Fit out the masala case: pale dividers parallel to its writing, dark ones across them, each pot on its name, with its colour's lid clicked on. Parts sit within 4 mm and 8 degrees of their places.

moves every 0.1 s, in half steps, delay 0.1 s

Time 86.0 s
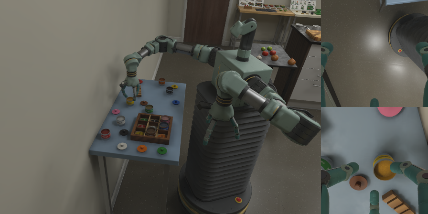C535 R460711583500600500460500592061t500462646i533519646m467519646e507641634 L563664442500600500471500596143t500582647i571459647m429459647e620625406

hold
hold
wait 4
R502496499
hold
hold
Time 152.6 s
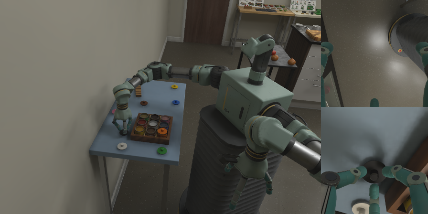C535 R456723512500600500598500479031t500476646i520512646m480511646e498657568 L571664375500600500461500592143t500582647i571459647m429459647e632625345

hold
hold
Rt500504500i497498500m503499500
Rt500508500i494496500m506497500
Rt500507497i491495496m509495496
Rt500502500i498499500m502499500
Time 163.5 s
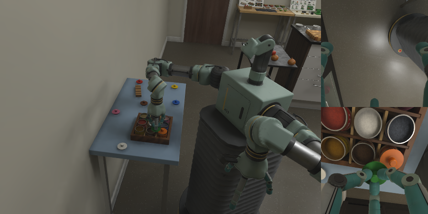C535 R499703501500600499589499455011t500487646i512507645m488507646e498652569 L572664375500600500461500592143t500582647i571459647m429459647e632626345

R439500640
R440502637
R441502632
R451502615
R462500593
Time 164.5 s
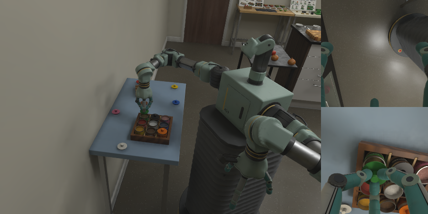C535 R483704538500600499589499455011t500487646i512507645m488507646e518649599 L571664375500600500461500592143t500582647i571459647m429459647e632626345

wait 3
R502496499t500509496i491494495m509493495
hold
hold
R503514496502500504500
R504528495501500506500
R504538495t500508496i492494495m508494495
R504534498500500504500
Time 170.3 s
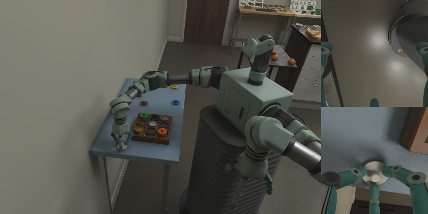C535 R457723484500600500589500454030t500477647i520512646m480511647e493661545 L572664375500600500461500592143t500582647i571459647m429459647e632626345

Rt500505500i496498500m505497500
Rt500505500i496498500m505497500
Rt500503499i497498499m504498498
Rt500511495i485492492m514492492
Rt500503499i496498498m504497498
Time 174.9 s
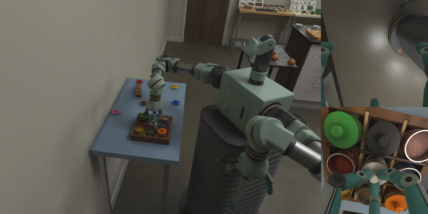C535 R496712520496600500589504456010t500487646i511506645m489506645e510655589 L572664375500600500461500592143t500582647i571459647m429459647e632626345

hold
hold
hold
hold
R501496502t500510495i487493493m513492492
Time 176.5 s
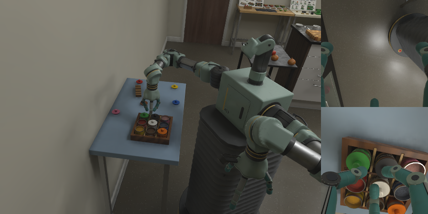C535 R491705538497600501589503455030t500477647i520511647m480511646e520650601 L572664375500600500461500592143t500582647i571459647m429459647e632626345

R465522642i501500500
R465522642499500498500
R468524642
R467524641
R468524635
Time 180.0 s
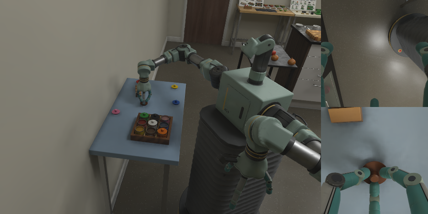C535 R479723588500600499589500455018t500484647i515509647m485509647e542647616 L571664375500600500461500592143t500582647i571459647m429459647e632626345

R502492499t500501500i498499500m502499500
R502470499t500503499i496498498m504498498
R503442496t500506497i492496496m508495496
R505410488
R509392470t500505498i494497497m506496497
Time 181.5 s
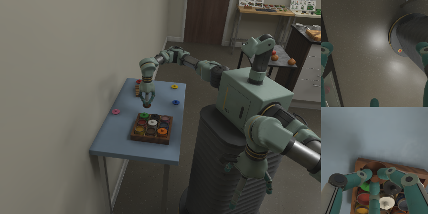C535 R486702548499600500589500455012t500487646i513507646m488507646e526648606 L571664375500600500461500592143t500582647i571459647m429459647e632626345

R529494355
R530496357
R528498362
R526500372
R521506396
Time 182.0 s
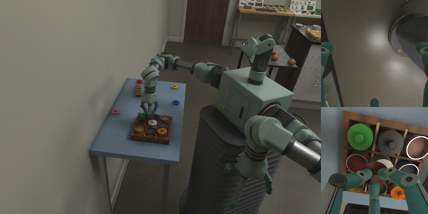C535 R491702520500600500589500455012t500487646i512507646m488507646e508651588 L571664375500600500461500592143t500582647i571459647m429459647e632626345

R517510423
R512510455
R506506478
hold
hold
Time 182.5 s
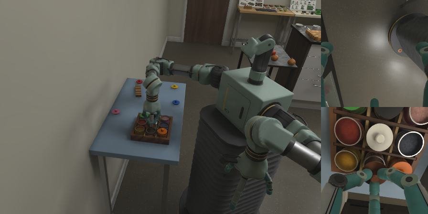C535 R494704505500600500589500455012t500487646i512507646m488507646e501654574 L572664375500600500461500592143t500582647i571459647m429459647e632626345

hold
Ri494496497m506497497
hold
hold
R502498504
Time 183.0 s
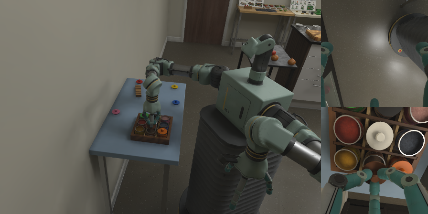C535 R494704504500600499589500455012t500487646i513507646m488507646e501654574 L572664375500600500461500592143t500582647i571459647m429459647e632626345

hold
R502498504
R502498504
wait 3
R500514500
R498530501
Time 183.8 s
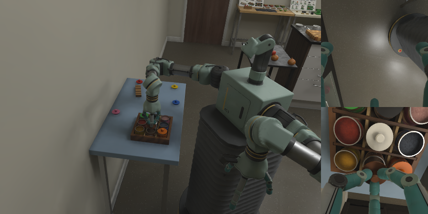C535 R494704505500600499589500455012t500487646i513507646m488507646e501654575 L572664375500600500461500592143t500582647i571459647m429459647e632626345

R498540501
R498538501
R500532500
R501530502
R503526501
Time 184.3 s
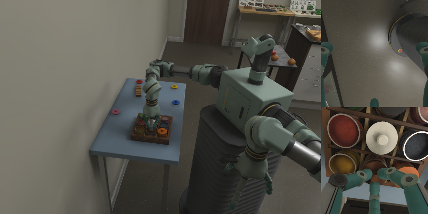C535 R494710505500600500589500455012t500487646i513507646m488507646e501657575 L571664375500600500461500592143t500582647i571459647m429459647e632626345

R503520501
R503510501t500505498i492497497m507495497
R503498501t500507497i490495495m509495495
R503496501t500508496i489494494m511494494
hold
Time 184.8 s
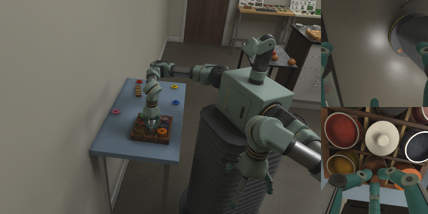C535 R494712505499600499589501455011t500487646i513507646m488507646e501658575 L572664375500600500461500592143t500582647i571459647m429459647e632626345

R503496501
Rt500509496i488494494m511493494
hold
hold
Ri488493494
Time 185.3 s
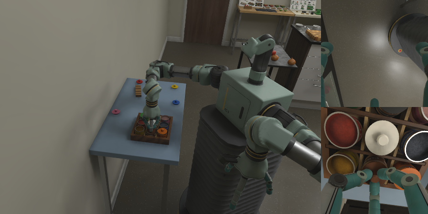C535 R494711504500600500589500455011t500487646i512507646m488507646e501658575 L572664375500600500461500592143t500582647i571459647m429459647e632626345

Rt500506497i491495495m509495495
R501496502t500502499i497498499m503498499
R501494502t500499500i501500500m499500500
Rt500498500i502501500m498501500
R501490502t500497500i503502500m497502500
R502472504t500496500i503502500m497502500
R502452512500502500500t500493500i505503500m494504500
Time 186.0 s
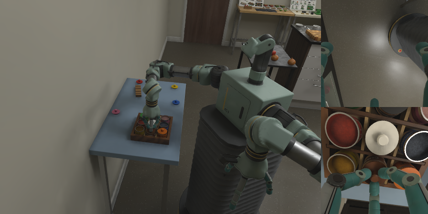C535 R494711505500600499589500455016t500485646i514508646m486508646e501658575 L572664375500600500461500592143t500582647i571459647m429459647e632626345

R505442543500508500500t500494500
R506446579500516500500t500496500i503502500
R512466611500520500500
R518486631500524500500t500499500i501501500
R526504641502524499500
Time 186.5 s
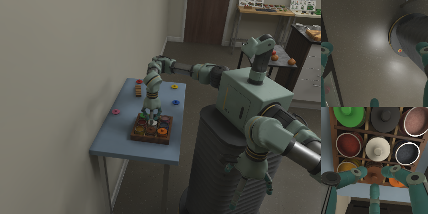C535 R494702513499600499586500449029t500477646i519511646m480512646e505653583 L572664374500600500461500592143t500582647i571459647m429459647e632626345

R530514640502524499500
R535518640502524499500
R540518637500524500500
R548518635500524500500
R553518633500524500500
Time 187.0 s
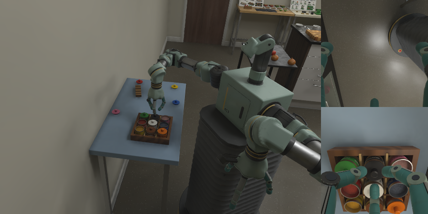C535 R500705540500600500577500436030t500477646i520511646m480512646e526650606 L571664375500600500461500592143t500582647i571459647m429459647e632626345

R561518631500522500500
R565518629500522500500e646460564
R572518625500524500500
R576518620502524499500
R582518617502524499500
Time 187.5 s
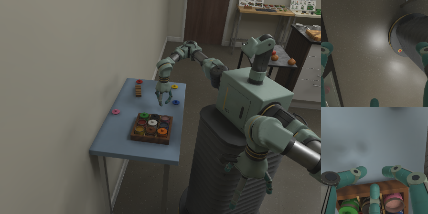C535 R511709566500600500566500425030t500477646i520511646m480512646e554642621 L572664375500600500461500592143t500582647i571459647m429459647e632626345

R586518613502524499500
R587520606500524500500e643468509
R584522596500524500500e630476500
R570522576500520500500e606488498
R554522555500516500500
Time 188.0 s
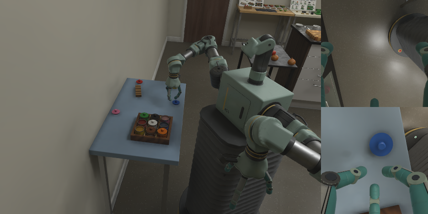C535 R527713587500600500553500415030t500477646i520511646m480512646e583635625 L572664375500600500461500592143t500582647i571459647m429459647e632626345

R533516532
hold
hold
hold
hold
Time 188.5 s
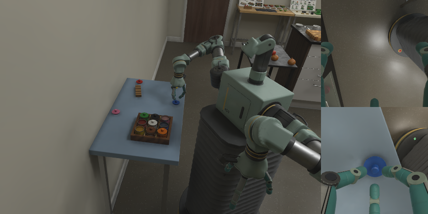C535 R533716594500600500547500412030t500477646i520511646m480512646e593634624 L571664375500600500461500592143t500582647i571459647m429459647e631626345

R504514498
R504530498
R503540496
R502538499
R502526499
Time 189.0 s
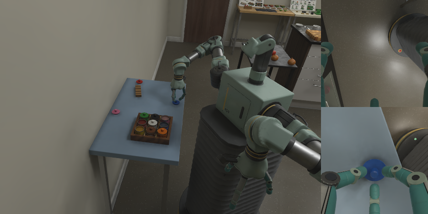C535 R534721594500600500547500412030t500477646i520511646m480512646e592635625 L572664375500600500461500592143t500582647i571459647m429459647e631626345

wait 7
R502498499
hold
hold
hold
Rt500503500i497498500m503498500
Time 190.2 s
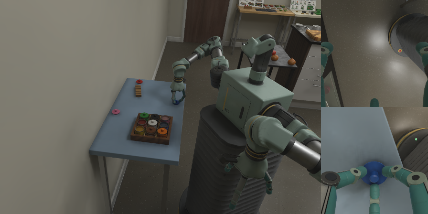C535 R534723594500600500547500412030t500477646i520511646m480512646e590636625 L571664375500600500461500592143t500582647i571459647m429459647e632626345

Rt500510500i492495500m504498500
Rt500507500i496498500m504498500
Rt500505500i496498500m504497500
Rt500502500i497498500m504497500
Rt500500501i499499500m502499500
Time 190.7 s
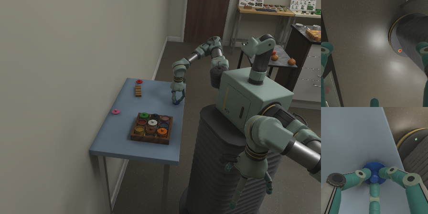C535 R534723594500600500547500412017t500485646i514508647m485509647e590636625 L571664375500600500461500592143t500582647i571459647m429459647e632626345

Rt500506497i493496496m507496496
Rt500511494i486492492m513492492
R500494500t500509496i489494494m510494494
R496476493t500509496i488494494m511493494
R487454484t500510495i487493493m513493493
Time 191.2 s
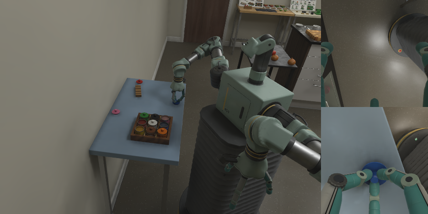C535 R534723594500600500547500412011t500487646i512506645m487507645e590636625 L571664375500600500461500592143t500582647i571459647m429459647e632626345

R466444457
R446448429
R432458403e383526502
R426466388e357536493
R430470379e347542482
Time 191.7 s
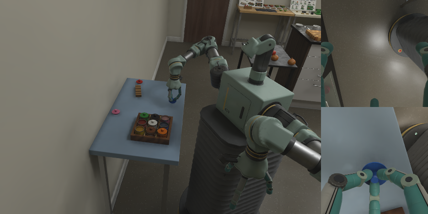C535 R525714583500600500547500412011t500488645i511506645m488507645e581636625 L572664375500600500461500592143t500582647i571459647m429459647e632626345

R436470373
R447472367
R455470365t500510495i486492492m514492492
R465472360
R474472359500500500500t500511495
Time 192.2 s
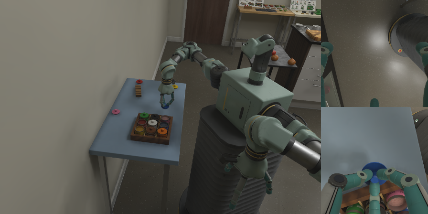C535 R513709558500600500547500412010t500488646i511506645m488507645e551644620 L571664375500600500461500592143t500582647i571459647m429459647e632626345

R484474356
R494474358i485492491e352522389
R503476362
R509480373
R514490395t500510495i486493492
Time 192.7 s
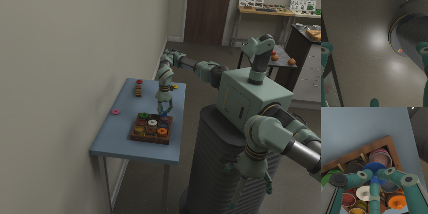C535 R510705531500600500547500412010t500488646i511506645m488507645e521650602 L571664375500600500461500592143t500582647i571459647m429459647e632626345

R512498421
R508502452i487493492m513492493
R506502478
Rt500509495m512493493
Ri487493493
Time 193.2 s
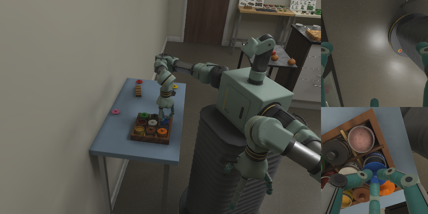C535 R512704518500600500547500412010t500488646i511506645m488507645e508652588 L572664375500600500461500592143t500582647i571459647m429459647e632626345

hold
Rm513492493
R500500500t500510495i486493492m514492492
R501512502
R501528502
R502534504
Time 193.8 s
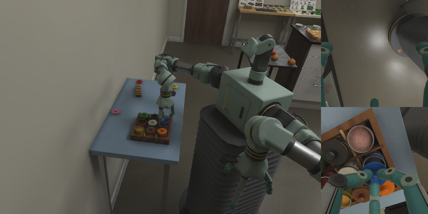C535 R512705518500600500547500412010t500488646i511506645m488507645e508653588 L572664375500600500461500592143t500582647i571459647m429459647e632626345

R502534504
R502532504
R501530502
R500526500
R503520501
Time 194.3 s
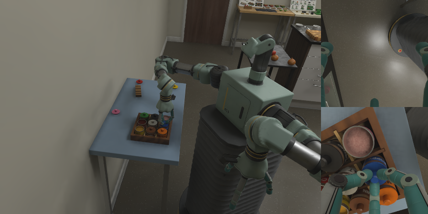C535 R512711518500600500547500412010t500488645i511506645m488507645e509656588 L572664375500600500461500592143t500582647i571459647m429459647e632626345

R500508500t500511495i486492492
R500498500t500513494i484491490m516491491
R500496500t500514493i482490489m517490489
R501496502500500500500
R503496501t500513493i483491490m517490490
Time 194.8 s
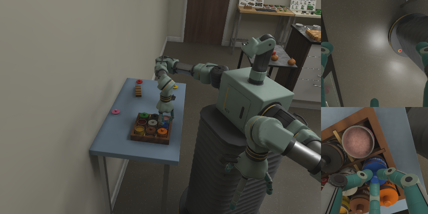C535 R512712518500600500547500412010t500488645i511506645m488507645e509656588 L571664375500600500461500592143t500582647i571459647m429459647e632626345

hold
Ri484491490m516491490
hold
Rt500509495i488493493m512493493
Rt500503499i496498498m504497498
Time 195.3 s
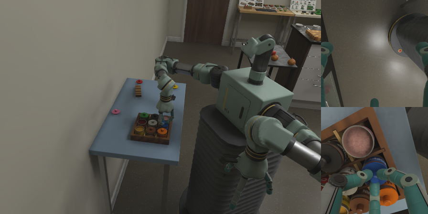C535 R512712518500600500547500412010t500488645i511506645m488507645e509656588 L572664375500600500461500592143t500582647i571459647m429459647e632626345

R501496502t500499500i501500500m499500500
R501494502t500498500i502501500m498501500
R501490502t500497500i502502500m497501500
R503472501t500496500i503502500m497502500
R503450501t500493500i506504500m495503500
R503438501t500494501i505503501m496502501
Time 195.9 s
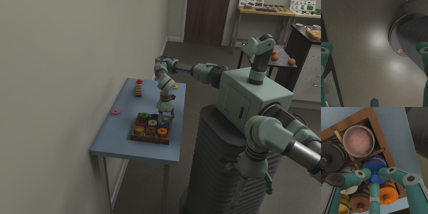C535 R512710518500600500547500412018t500484646i514508646m485509646e509656588 L572664375500600500461500592143t500582647i571459647m429459647e632626345

R503438501t500495501i504503501m497502501
R503456501
R503474501m499501500
hold
Rm499500500
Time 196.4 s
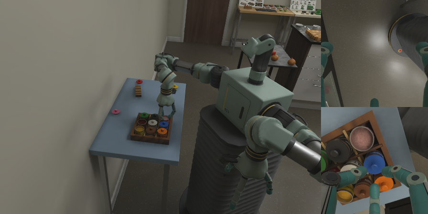C535 R512701518500600500547500412030t500477647i520512647m480512646e508651587 L572664375500600500461500592143t500582647i571459647m429459647e632626345

hold
hold
B498497500
B492486500
B484472499
B476459499
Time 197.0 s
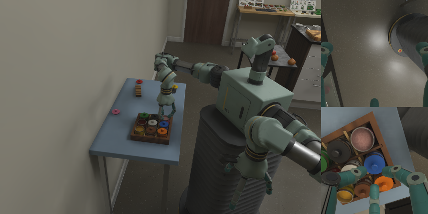C535 R512700519500600501547501412030t500477647i520512647m480512646e508651589 L572664375500600501461499592143t500582647i571459647m429459647e632626347

B472452498
B472452498
B476458498
B483470499
B492485500
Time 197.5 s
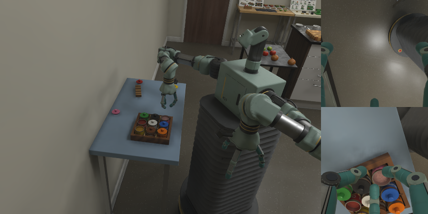C535 R516701548500600499546500411030t500477647i520512647m480512646e512651615 L575663404500600499462501592143t500582647i571459647m429459647e634626372

hold
hold
hold
R503498510
hold
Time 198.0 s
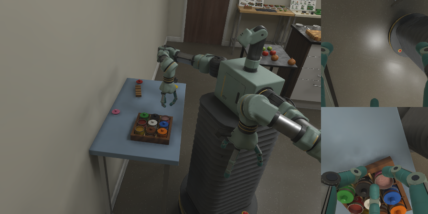C535 R515700548500600501547501411030t500477647i520512647m480512646e512651619 L574664405500600501461499592143t500582647i571459647m429459647e635626376

hold
hold
hold
hold
hold
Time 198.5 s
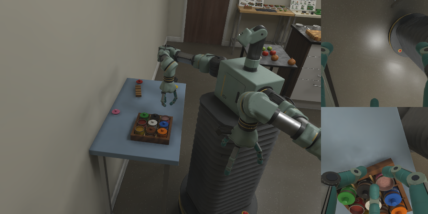C535 R516700550500600500546500411030t500477647i520512647m480512646e513651619 L575664406500600500462500592143t500582647i571459647m429459647e635626377

hold
hold
R475504504
R446510509499502503500
R407518514499504503500
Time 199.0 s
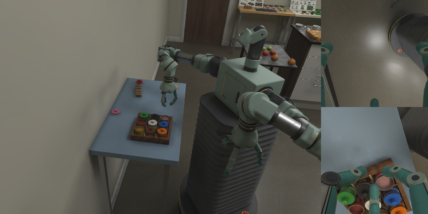C535 R515700550500600500547500411030t500477647i520512647m480512646e513651619 L575664406500600500462500592143t500582647i571459647m429459647e635626376

R382522518500506504500
R366524522
R358526522500504504500
R354528524501504506500
R351528523501504506500
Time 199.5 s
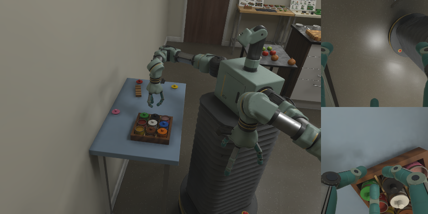C535 R494705553499600500544501410030t500477647i520512647m480512646e513652620 L575664406500600500462500592143t500582647i571459647m429459647e635626376

R351528523501504506500
R352528521501504506500
R352528521499504507500
R352528521499504507500
R359526521499504507500
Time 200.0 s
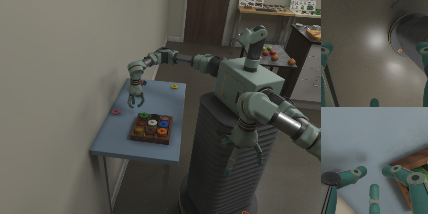C535 R464711557496600500541502409030t500477647i520512647m480512646e509653613 L575664406500600500462500592143t500582647i571459647m429459647e635626376

R370524520501504506500
R392520515501504506500
R417514511501504506500
R451508506
hold
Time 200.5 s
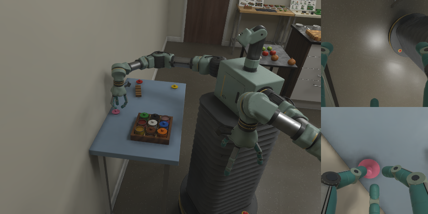C535 R440716561493600501539503408030t500477647i520512647m480512646e502655600 L575664406500600500462500592143t500582647i571459647m429459647e635626377

R494498501
hold
hold
hold
R502514499
R502530499
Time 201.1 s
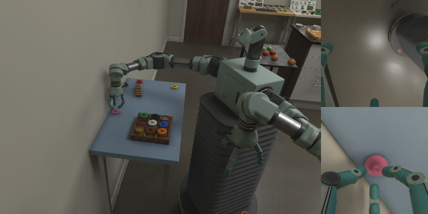C535 R437716561492600501538504408030t500477647i520512647m480512646e502655598 L575664406500600500462500592143t500582647i571459647m429459647e635626376

R502540499499500498500
R503538501
R503524501
hold
hold
